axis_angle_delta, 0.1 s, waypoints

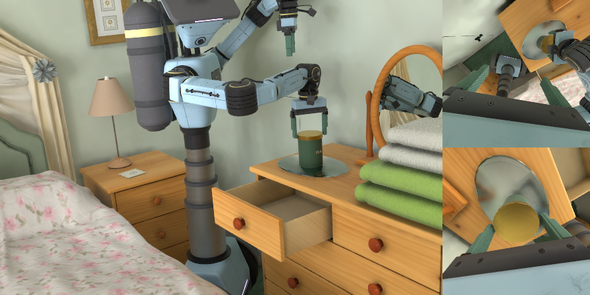R 471 -191 268, -1 0 -100, -93 -37 1, 97. L 405 -30 539, 0 0 -100, 0 -100 0, 110. Camera 584 -1906 720, -24 93 -27, 97 22 -9

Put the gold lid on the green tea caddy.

right position: 0.0 0.0 0.0; rotation: 0.91 0.41 0.06 0.6; gripper: 10.2
left position: 0.0 0.0 0.0
